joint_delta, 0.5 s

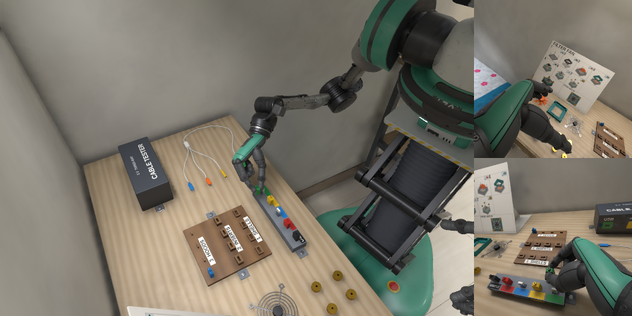R joints -1 20 11 120 48 -62 33, 489 -220 68, 21 69 -69, 96 -28 0, 0, tips 15 36 124, 16 55 126, 7 45 63, -10 42 56, -22 41 51. L joints 21 33 6 143 37 -90 85, 471 193 283, 45 -67 -60, -81 -59 4, 96, tips 15 12 123, 21 -106 124, 4 -106 125, -13 -107 122, -28 -104 102. Torso joints 241. Base. Camera 847 171 737, -42 -55 -73, -78 63 -2

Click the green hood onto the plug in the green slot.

R449501529537525500487501t501508498i501493497m500500500r500500500l501500500 L500500500501499499501500 B500500500
